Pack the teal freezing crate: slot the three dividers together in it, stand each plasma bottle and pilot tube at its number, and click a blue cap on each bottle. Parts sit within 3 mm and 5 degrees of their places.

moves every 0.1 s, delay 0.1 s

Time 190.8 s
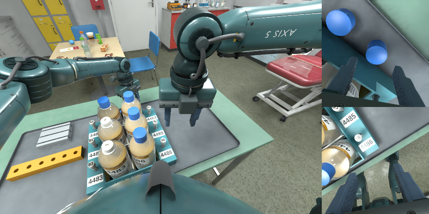C545 R514568304500600500600500501056e589511301 L465617369511599490563500578056e425539311 E500545

L500513500
L501520500e506510501
L501523500e507512501
L501521500e507511501
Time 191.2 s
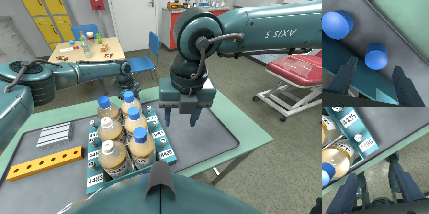C545 R514568304500600500600500501056e589511301 L465622369511599490563500578056e426542311 E500545

L499516499
L500508500
hold
hold
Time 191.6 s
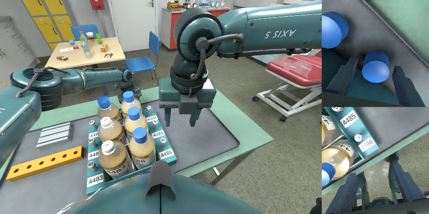C545 R514568304500600500600500501056e589511301 L465629368511599490563500578056e428545311 E500545

hold
L500499500500500500460
L500500500500500500460
L500500500500500500460
L500500500500500500460
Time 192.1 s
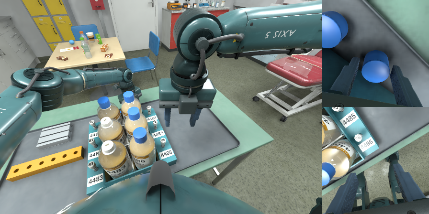C545 R514568304500600500600500501056e589511301 L465629368511599491563500578045e428545311 E500545

L500500500500500500490
L500500500500500500490
L500495500500500500490
L500485500
L500471500
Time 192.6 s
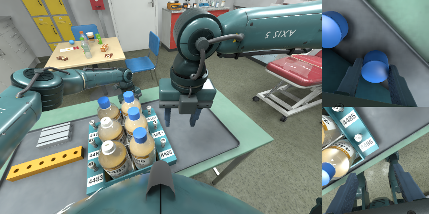C545 R514568304500600500600500501056e589511301 L465628368511599491563500578039e428545311 E500545

L499456500
L499446500e491469498
L500441500e495465497
L500440500
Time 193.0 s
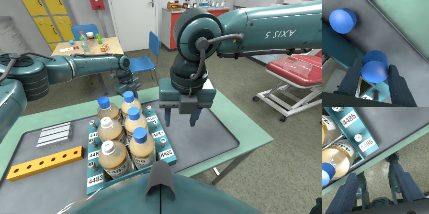C545 R514568304500600500600500501056e589511301 L465611369511599491563500578039e424535310 E500545

L500440500
L499442496
L498445490e493471491
L496453478e481471485
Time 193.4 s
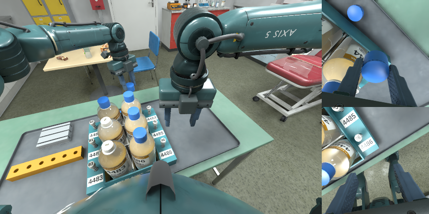C545 R514568304500600500600500501056e589511301 L465584368511599491563500578039e422522308 E500545

L492467462e466475478
L489480449e458480473
L488488443e457485470
L488491441e460490469
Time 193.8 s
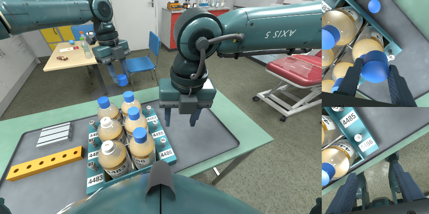C545 R514568304500600500600500501056e589511301 L462568354512599491563500578039e409510299 E500545

L489492441e463494468
L489496443e467498469
L490501447e471500471
L492509459
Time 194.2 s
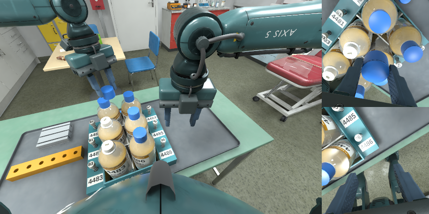C545 R514568304500600500600500501056e589511301 L457564328512599491563499578039e393507285 E500545

L495516477
L498516490
hold
hold
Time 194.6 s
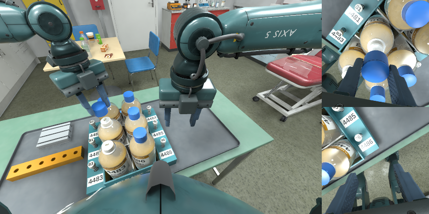C545 R514568304500600500600500501056e589511301 L455569316512599490563500578039e387510279 E500545

hold
L500508500
L500516500
L500521500
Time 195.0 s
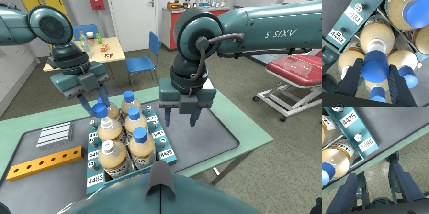C545 R514568304500600500600500501056e589511301 L455571316512599490563500578039e386510280 E500545

L501521501
L500519500
L500516500
L500513500
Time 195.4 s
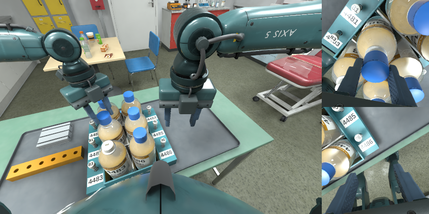C545 R514568304500600500600500501056e589511301 L455580316512599490563500578039e386514281 E500545

L500510500
L500511500
L500513500
L500514500
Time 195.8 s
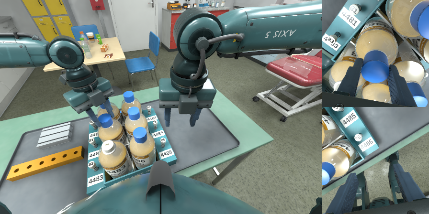C545 R514568304500600501600500501056e589511302 L455583317512599490563500578039e386515282 E500545

L500513500
L500509500e500499500
L500505500
L500504499
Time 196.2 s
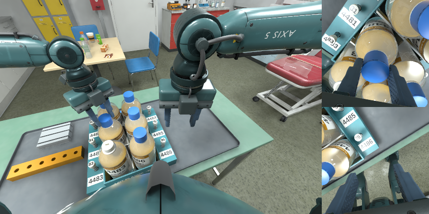C545 R514568304500600500600500501056e589511302 L455583316512599490563500578039e386514282 E500545

hold
L500503500
hold
L500500500500500500500
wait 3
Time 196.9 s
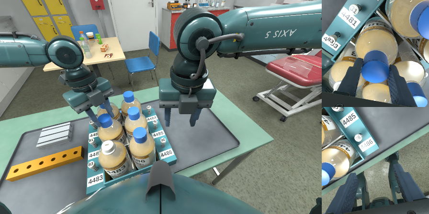C545 R514568304500600500600500501056e589511301 L455582316512599490563500578039e386514281 E500545

L500500500500500500517
hold
hold
hold
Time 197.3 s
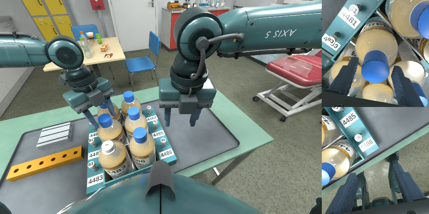C545 R514568304500600500600500501056e589511301 L455583316512599490563500578056e386514281 E500545

hold
L500494500
L500485500
L499475504
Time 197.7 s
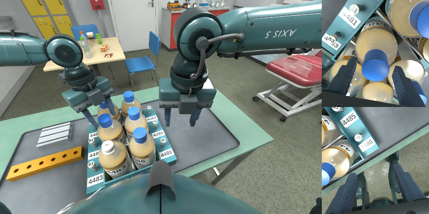C545 R514568304500600500600500501056e589511301 L455581316512599490563500578056e386514281 E500545

L498470509
L496478524499500499500
L493492541498500499500
L490503553498500498500e518503521
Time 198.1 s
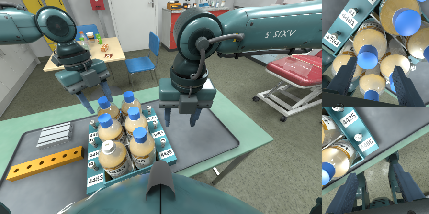C545 R514568304500600500600500501056e589511302 L453571324513599490563500578056e387511282 E500545

L489508557498500498500e521505524
L489511557498500498500e524511527
L489515557499500498500e528513528
L490526549499500497500
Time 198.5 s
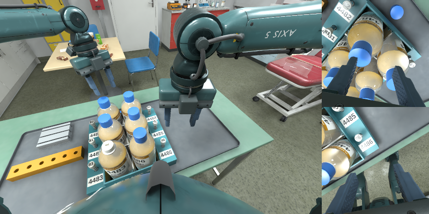C545 R514568304500600500600500501056e589510301 L448574348516598486563501578056e396514292 E500545

L493538537499500498500
L496550522499500498500
L499558509499500498500
L500560501499500498500e504529507
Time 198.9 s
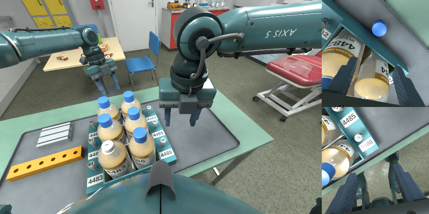C545 R514568303500600500600500501056e589510301 L446592362520597484563500578056e406524302 E500545

L500556500499499498500e505525505
L500544500
L500531500
L500517500
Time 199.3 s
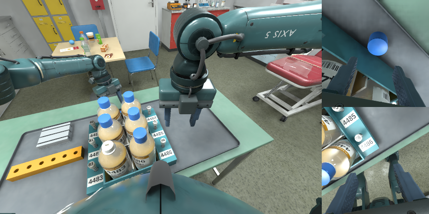C545 R514568304500600500600500501056e589511301 L446614361522596482562500578056e408536304 E500545

hold
hold
hold
L500506500
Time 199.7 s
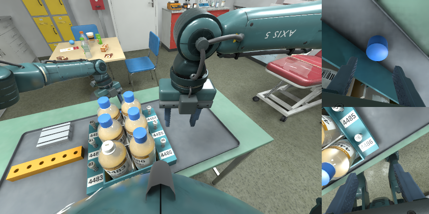C545 R514568304500600500600500501056e589511301 L446617361522596483562500578056e409539305 E500545

L500513500
L500520500
L500523500
L501521500
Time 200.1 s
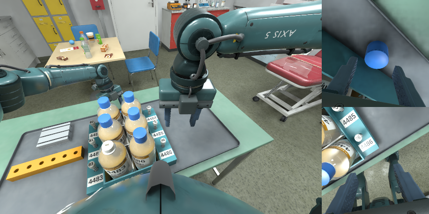C545 R514568304500600500600500501056e589511301 L446623361522596483562500578056e410542305 E500545

L500515500
L500508500
hold
hold
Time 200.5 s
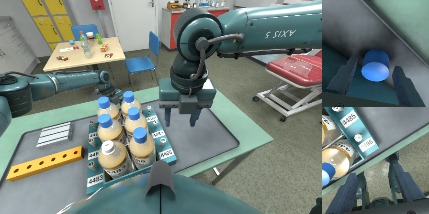C545 R514568304500600500600500501056e589511301 L446628361522596483562500578056e411546305 E500545

L500500500
L500500500500500500460
L500500500500500500460
L500500500500500500460
L500500500500500500460
L500500500500500500490
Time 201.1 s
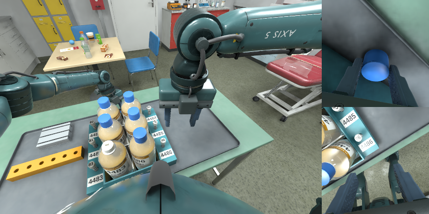C545 R514568304500600500600500501056e589511301 L446628361522596483562500578040e411546305 E500545

L500500500500500500490
L500498500500500500490
L500490500
L500478500
Re500501500 L500462500e493477498
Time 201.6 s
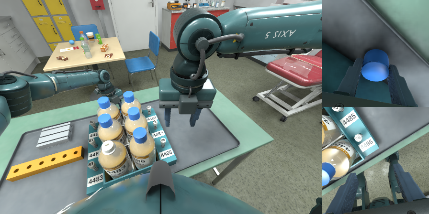C545 R514568303500600500600500501056e589511301 L446627361522596483562500578039e411545305 E500545

L500449500e492471497
L500441500e493469496
L500439500e495470495
L500439500e498471495
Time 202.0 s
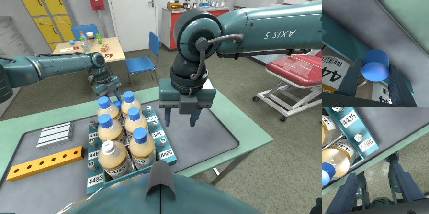C545 R514568304500600500600500501056e589511301 L446606362522596483562500578039e407533304 E500545

L500439499e499473495
L502443491e496473492
L504449481e490474487
L508463466e480479481
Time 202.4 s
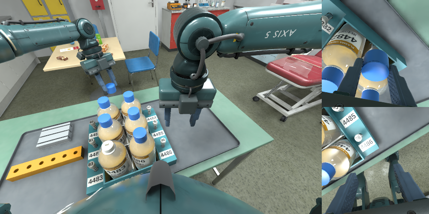C545 R514568304500600500600500501056e589511301 L446580360522596483562500578039e406521301 E500545

L512478451e472484475
L514488443e471489473
L515492441499501499500e474492473
L515494440
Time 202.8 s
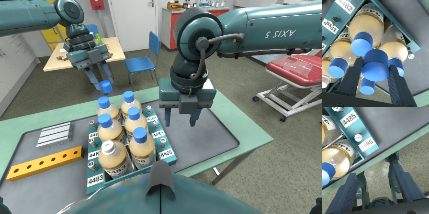C545 R514568304500600500600500501056e589511301 L451568342522596483562500578039e395513290 E500545

L515494440
L515493440499500500500
L515494441e487495480
L514500444e490495483
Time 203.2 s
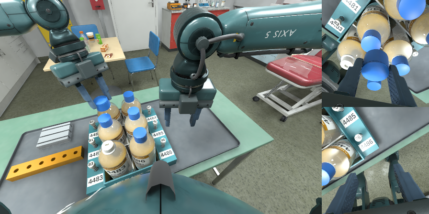C545 R514568304500600500600500501056e589511301 L458564316522596483563500578039e386511280 E500545

L513506450
L509513467
L505517484
L502512495
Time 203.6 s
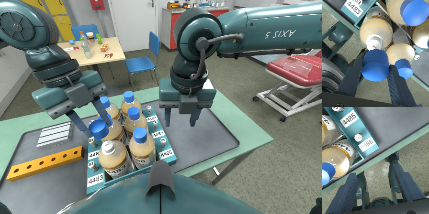C545 R514568304500600500600500501056e589511302 L463566295522596482563500578039e382511274 E500545

hold
hold
L500500500
L500502500
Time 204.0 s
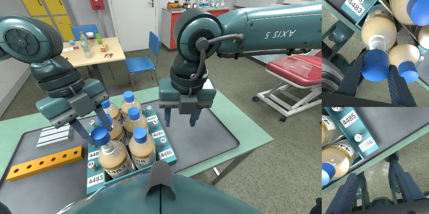C545 R514568304500600500600500501056e589511301 L463569294523596482563500578039e382512274 E500545

L500508500
L501515500
L501520500
L500521500
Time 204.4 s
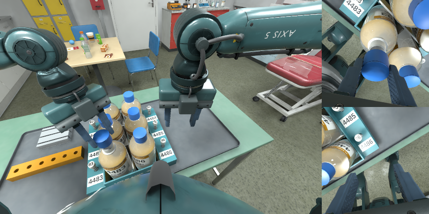C545 R514568304500600500600500501056e589511301 L464574294523596481563500578039e382513275 E500545

L500519500
L500516500
L500513500e501501502
L500510500
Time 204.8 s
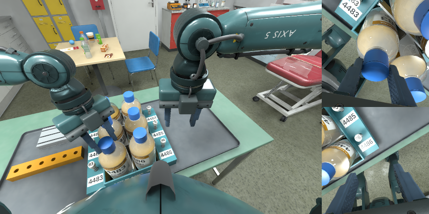C545 R514568304500600500600500501056e589511301 L464582293523596481563500578039e382516277 E500545

L500510500
L500513500
hold
hold
L499508500
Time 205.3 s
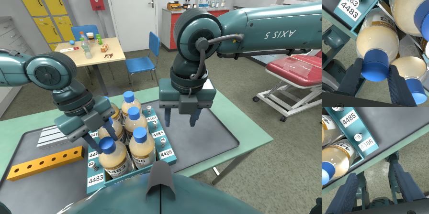C545 R514568304500600501600500501056e589511302 L464582294523596482563500578039e382516278 E500545

L499504500
L500503500
hold
hold
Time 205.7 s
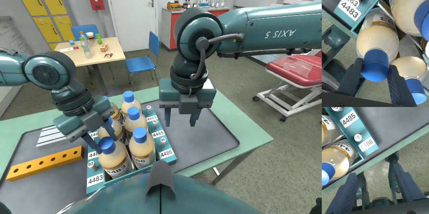C545 R514568304500600500600500501056e589511302 L464582294523596482563500578039e382516277 E500545

hold
L500500500
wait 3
L500500500500500500517
hold
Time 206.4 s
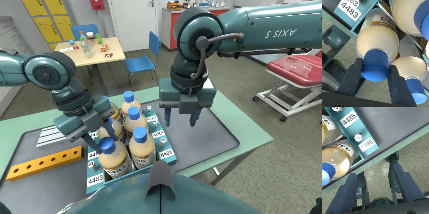C545 R514568304500600500600500501056e589511301 L464582294523596482563500578040e382516277 E500545

hold
hold
hold
L500494500
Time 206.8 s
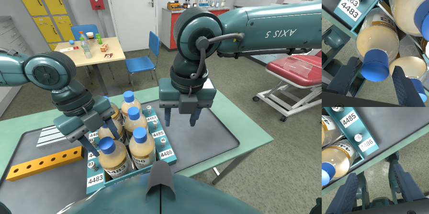C545 R514568304500600500600500501056e589511301 L464582293523596482563500578056e382516277 E500545

L500487500
L497478502500501501500
L493471504501503501500
L481471510503511502500
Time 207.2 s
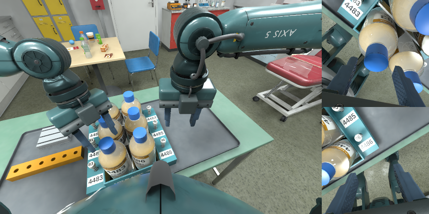C545 R514568304500600500600500501056e589511301 L463575294522596482564500577056e382514276 E500545

L466476517504520504500
L455482523506526505500
L451486526508529506500e491504486
L450490528509530505500e490507485
